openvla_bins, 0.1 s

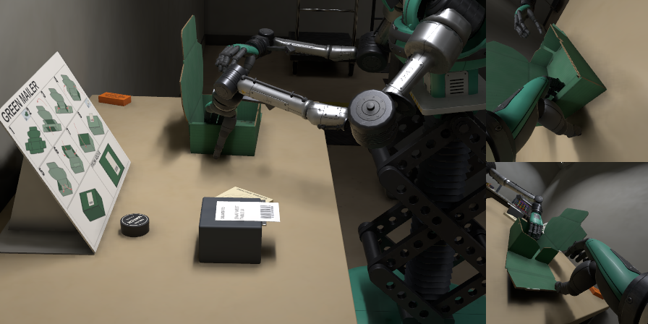R -26 -240 2080, -37 88 -31, -33 -43 -84, 63, tips 15 9 124, 21 86 125, 4 89 125, -13 86 121, -27 89 109. L -58 -39 1766, -27 89 38, -6 38 -92, 85, tips 15 3 124, 21 -97 125, 4 -97 125, -13 -97 122, -28 -98 106. Base. Camera 1446, 2 -92 -39

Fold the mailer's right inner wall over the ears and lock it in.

128 133 133 124 128 131 156 128 130 128 128 127 128 128 128 128 128 128 128 128 128 128 128 128 128 128 128 128 223 128 128 128 128 128 128 128 128 128 128 128 128 128 128 128 128 128 128
